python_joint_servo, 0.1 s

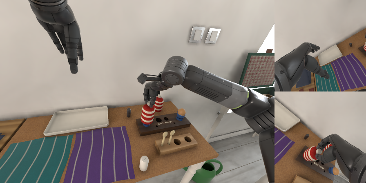R joints 112 55 -81 106 72 -82 51, 563 -244 174, 0 0 -100, 100 0 0, 15, tips 15 29 124, 24 58 125, 6 59 126, -10 43 56, -22 42 51. L joints 137 15 -78 75 -95 100 -120, 536 24 384, 0 0 -100, -100 0 0, 96, tips 15 12 123, 21 -106 124, 4 -106 125, -13 -107 122, -28 -104 102. Torso joints 159. Base. Head -19 19. Camera 187 -32 480, 80 -31 -51, -32 -94 7
right.servo_j([1.961, 0.956, -1.415, 1.857, 1.258, -1.438, 0.898])
right.gripper.move(0.015)
right.move_thumb(0.015, 0.029, 0.124)
right.move_index(0.024, 0.058, 0.125)
right.move_middle(0.006, 0.059, 0.126)
right.move_ring(-0.010, 0.043, 0.056)
right.move_little(-0.022, 0.042, 0.051)
left.servo_j([2.390, 0.259, -1.366, 1.314, -1.652, 1.754, -2.098])
left.gripper.move(0.096)
left.move_thumb(0.015, 0.012, 0.123)
left.move_index(0.021, -0.106, 0.124)
left.move_middle(0.004, -0.106, 0.125)
left.move_ring(-0.013, -0.107, 0.122)
left.move_little(-0.028, -0.104, 0.102)
torso.move(0.159)
base.move(0.000, 0.000, 0.000)
head.move(-0.336, 0.340)

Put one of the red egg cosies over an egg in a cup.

right.servo_j([1.949, 0.960, -1.419, 1.866, 1.247, -1.429, 0.906])
right.gripper.move(0.001)
right.move_thumb(0.015, 0.041, 0.121)
right.move_index(0.023, 0.053, 0.123)
right.move_middle(0.006, 0.052, 0.123)
right.move_ring(-0.011, 0.043, 0.056)
right.move_little(-0.021, 0.042, 0.051)
